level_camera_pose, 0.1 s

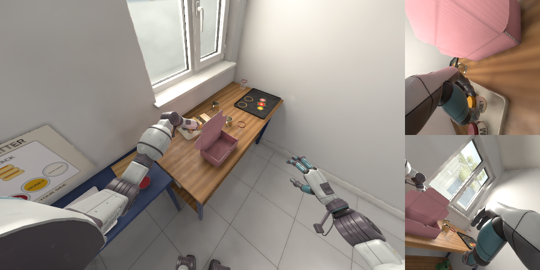R 421 584 291, -13 67 73, -19 -74 64, 74, tips 21 11 153, 30 105 155, 6 105 154. L -90 725 708, -8 85 52, -99 -1 -14, 30, tips 22 -32 153, 30 -81 154, 6 -84 155. Base. Head 11 48. Camera 803, 0 75 66, 100 0 0
R605646323487567573481426564074t500500500i500500500m500500500 L478681427492585552401499486030t500500500i500500500m500500500 B500500500 E500500

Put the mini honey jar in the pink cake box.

R605646323488567573481426564074 L478669427492585552401499485016t500491498i500505499m500505498
